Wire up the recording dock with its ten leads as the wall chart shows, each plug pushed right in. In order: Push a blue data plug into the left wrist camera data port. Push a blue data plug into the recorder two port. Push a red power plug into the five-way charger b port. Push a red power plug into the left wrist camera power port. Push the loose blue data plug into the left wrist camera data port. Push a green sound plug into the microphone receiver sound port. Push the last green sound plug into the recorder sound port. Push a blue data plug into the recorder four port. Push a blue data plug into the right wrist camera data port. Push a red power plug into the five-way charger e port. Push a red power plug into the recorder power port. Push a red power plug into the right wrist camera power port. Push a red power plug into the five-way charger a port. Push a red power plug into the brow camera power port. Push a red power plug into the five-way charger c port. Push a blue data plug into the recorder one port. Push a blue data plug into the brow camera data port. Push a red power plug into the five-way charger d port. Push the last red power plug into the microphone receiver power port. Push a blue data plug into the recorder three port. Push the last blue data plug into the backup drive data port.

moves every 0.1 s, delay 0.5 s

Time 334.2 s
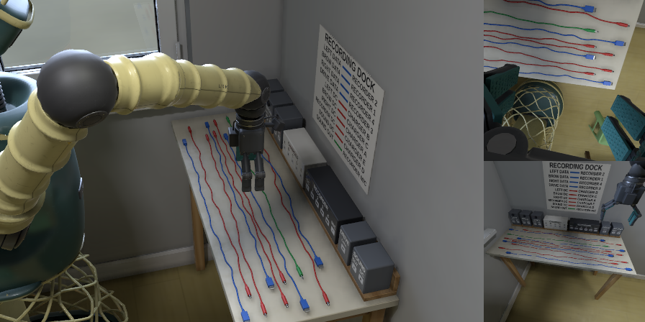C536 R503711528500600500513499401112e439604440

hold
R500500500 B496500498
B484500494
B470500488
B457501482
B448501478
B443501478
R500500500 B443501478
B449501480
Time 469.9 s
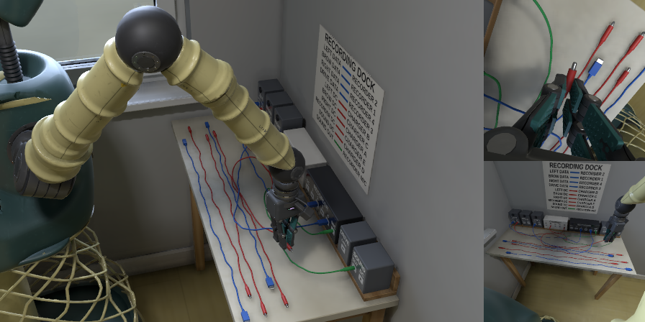C536 R526755523500600500413500450008e459606487

R502500533501482500500
R502500533500482500500e512509505
R502500532500482500500e513510505
R502500531501482500500
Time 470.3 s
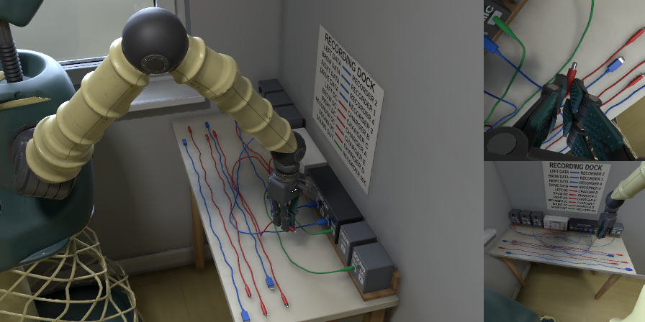C536 R527754536500600499431499428008e462607489

R502500532501481500500
R502500533501481500500
R502500533500482500500
R502500532500482500500e513510511
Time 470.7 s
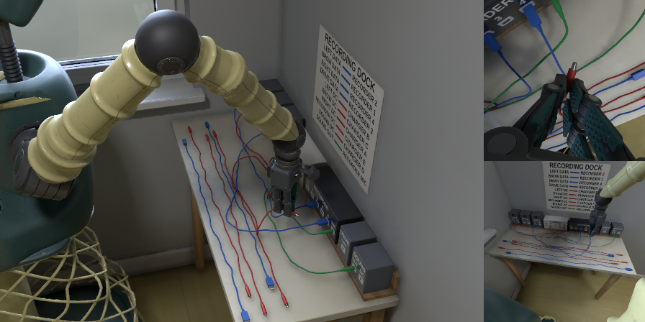C536 R528754550500600499453499412008e467611493

R502500532501482500500
R502502532501482500500
R502507531500482500500
R503516528500485500500
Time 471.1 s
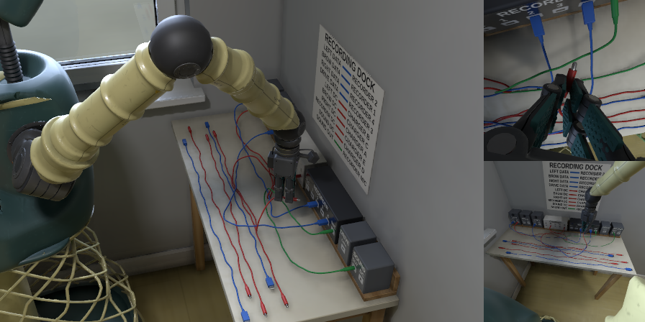C536 R529754564500600500479500402008e472614498

R504523523501489500500e519519515
R505528515501493500500e518520513
R505528510501495499500e515518513
R506521507
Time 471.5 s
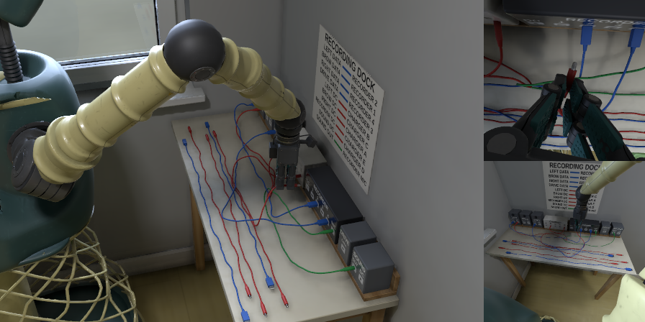C536 R530754577500600500506500400008e478618503

R507511505500499500500
R506505503
R505502501
hold
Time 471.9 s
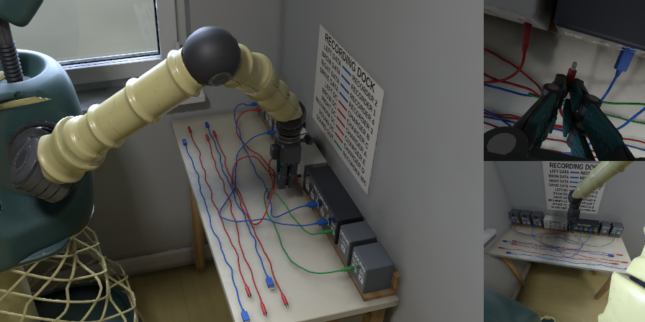C536 R532763587499600499524499403008e486626511

hold
hold
hold
hold
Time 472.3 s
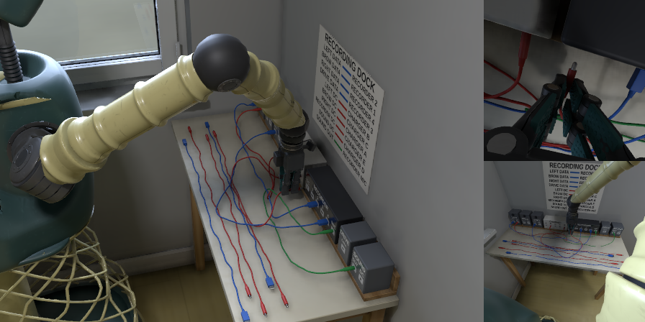C536 R534770590499600499527500404008e489631515

R500499501
R502499501
R505500501500500499500
R506500502
R505499502
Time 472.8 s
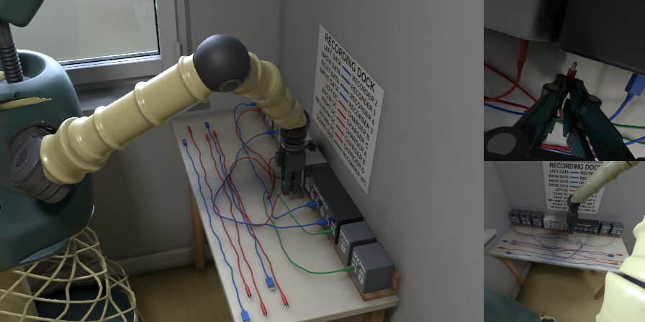C536 R535770590500600500526500404008e490631515

R505499502
R505500502
R506500502
R507500502
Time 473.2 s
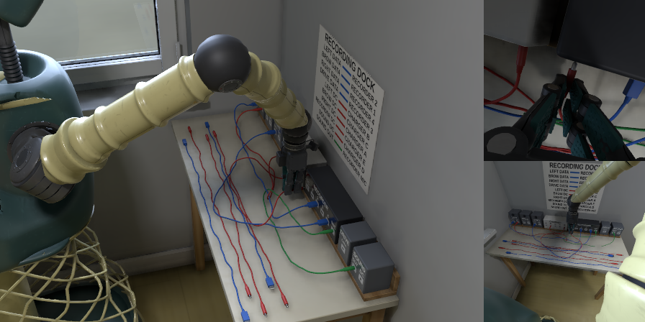C536 R537769590500600500526500404008e490631515

R508500502
R509500503501500499500
R510500503
R509500503
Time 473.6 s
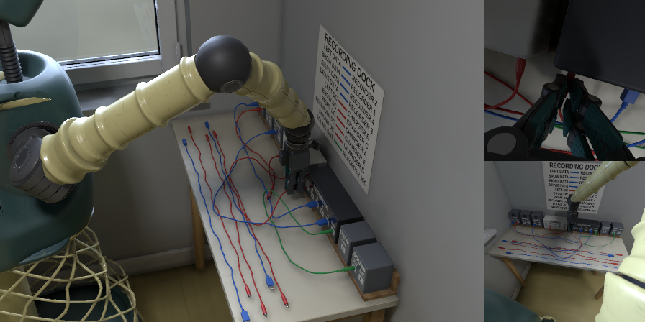C536 R538769591500600499526499404008e490632516

hold
hold
R504500501
R500500500501500498510
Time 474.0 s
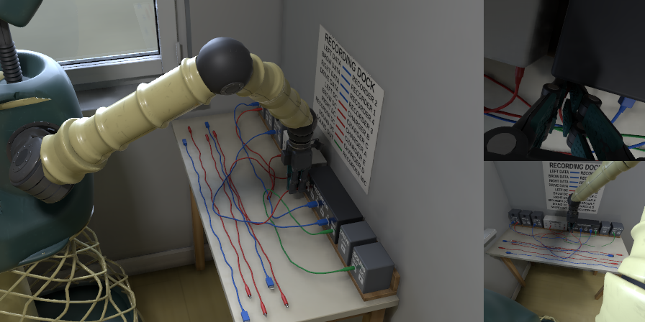C536 R540769591499600500526500404008e491633516

hold
hold
R499499500
R499497500e500500497
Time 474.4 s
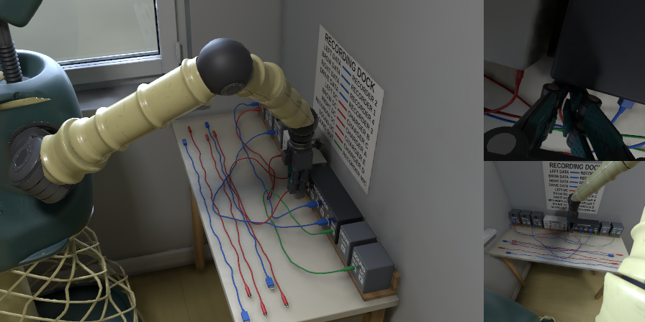C536 R540769591499600500526500404008e491634516

R497488500e496495493
R494477499e491489491
R490468500500499500500e487483490
R488465504500497500504e486483491
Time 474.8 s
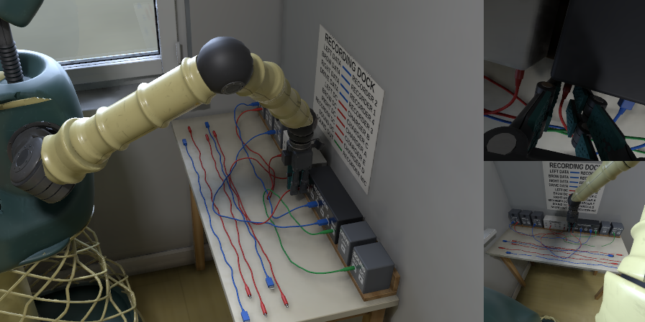C536 R540769591500600500527500404018e491633516

R484475517499491500500e491488501
R479487529499485501500
R477495536500482501500
R477498537500482500500
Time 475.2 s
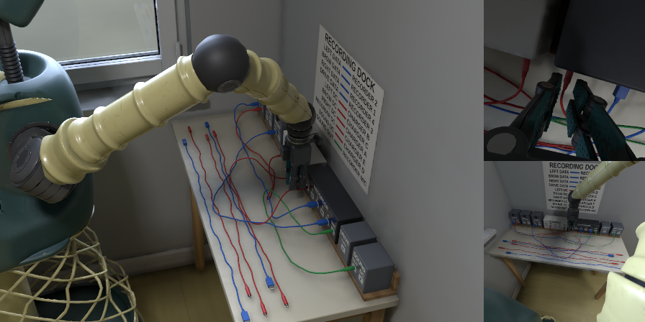C536 R538763591501600500527500404018e489630513

R477499537500481500500e504503522
R477499538500481500500e505506520
R477499538500482500500e505506521
R477499537500482500500
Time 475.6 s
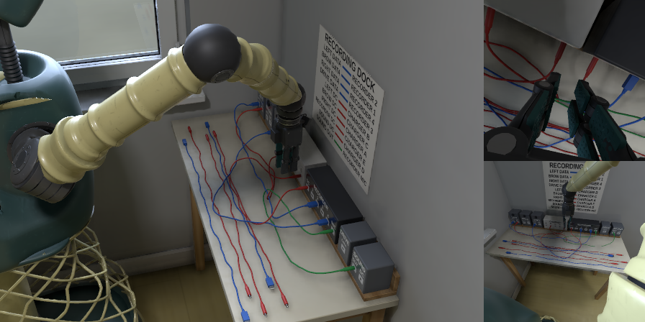C536 R531753599500600500542500409022e485625514

R476499537501482500500
R476499537501482501500
R476500537500481501500e503508524
R476501537500481500500e503509524
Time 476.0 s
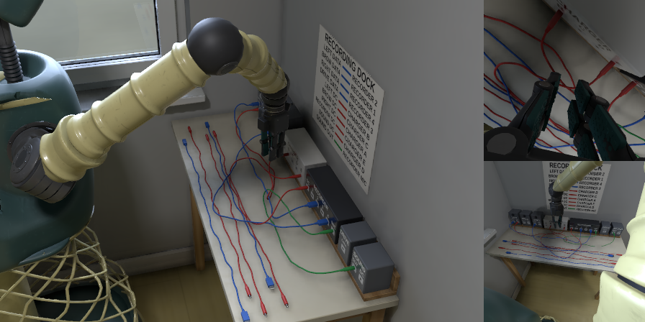C536 R521753616501600500565499424022e486626523

R475500537501482500500e502508525
R475499536501482500500e501507526
R475500536501481500500e501508527
R474501536500481500500e500509528
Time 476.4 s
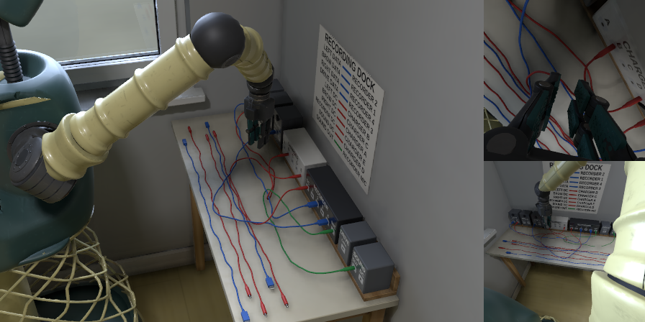C536 R511752631500600500583500445022e487627534

R474502537500482500500e500510528
R474501537501482500500e499510528
R473501537501481500500e498511529
R475501535500482500500e497512529
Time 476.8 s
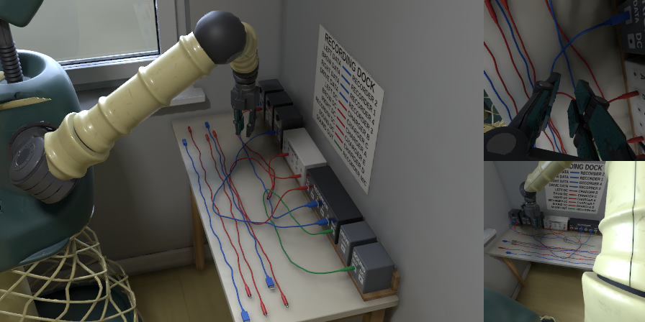C536 R500752647500600500596499470022e488631545

R476505534500483500500e497513529
R477511532501484500500e498516529
R483521523501488500500
R491529513500493500500
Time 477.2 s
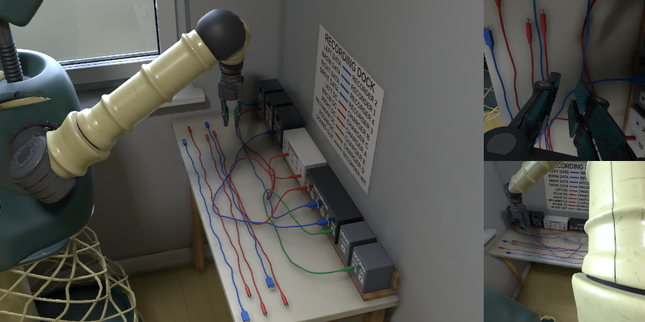C536 R489753663500600500600500498022e487635558

R496532506
R498531501501499500500
R499524499e505514505
R500517499
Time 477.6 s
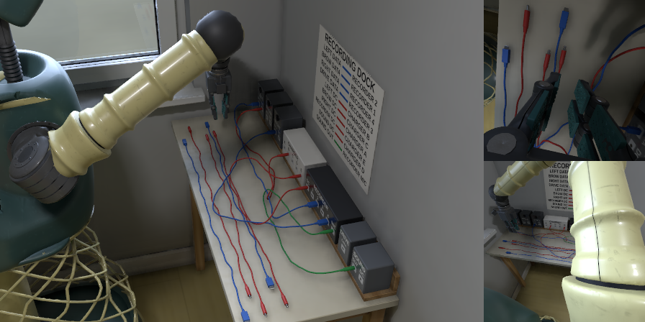C536 R479757677500600500597500523022e486640571

R501511500
R500506500
hold
hold
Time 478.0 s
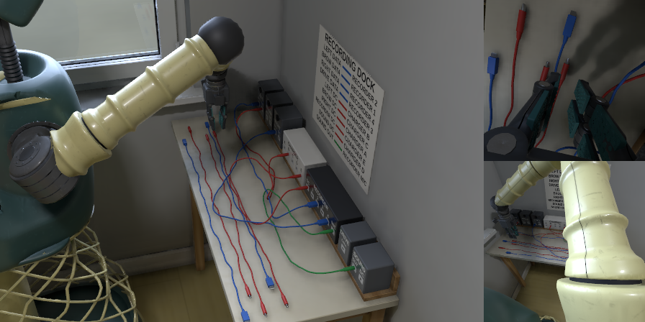C536 R477770680500600500596500528022e486647579

R500500500
hold
R500500500500500501491
R500502500499500504500
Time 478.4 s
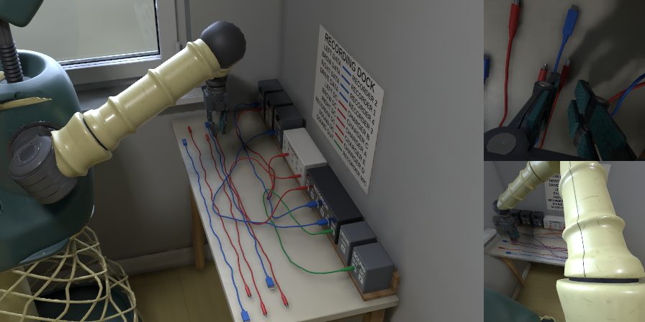C536 R477774680500600500596500528022e487651580

R500504500498500507500
R500506500497500510500
R499507499496501512500
R499509499497501510500
R499510500499500506500
R501508501
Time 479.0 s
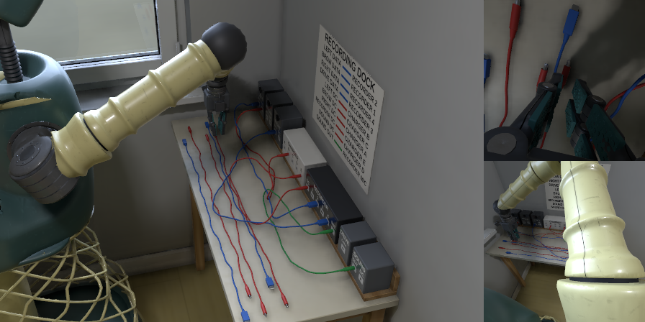C536 R477774680498600500596502528013e489652579

R505505502
R508502502
R509502502500500499500e502505500
R506502501501500496500
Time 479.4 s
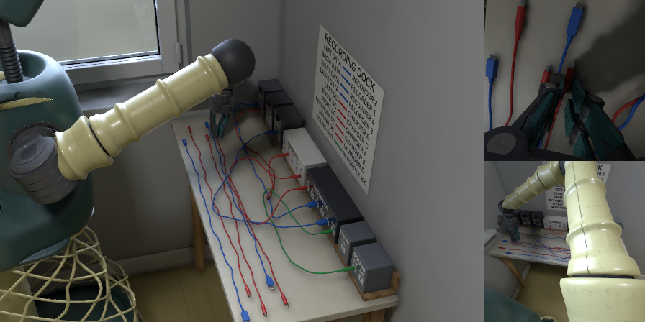C536 R477777679483598495595518526013e494662578

R501502500502500492500
R498503500502500489500
R498503500502500490500
R498503500502500492500
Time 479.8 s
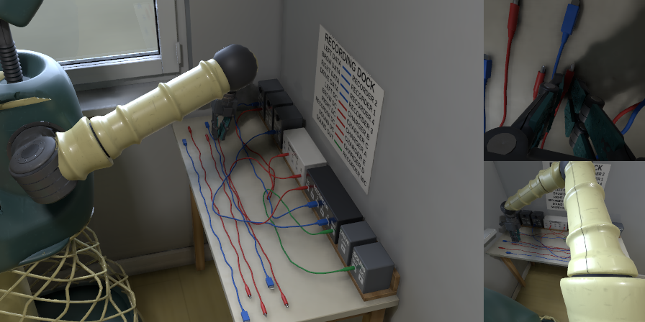C536 R479780680481598495594520527013e495665578

R499503500502500495500
R499503500501500497500
R499503500500500498500
hold
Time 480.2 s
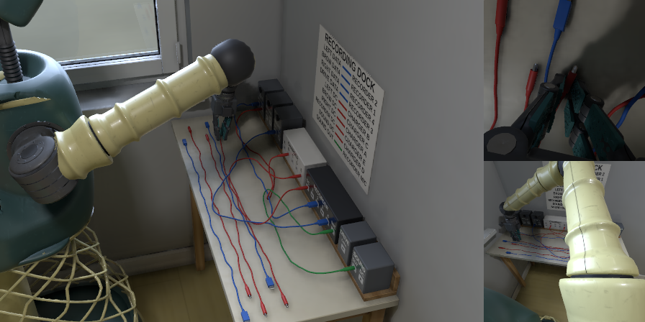C536 R480780680491600497596510527013e492661580

hold
hold
R500502500500500500493
R500502500500500500493
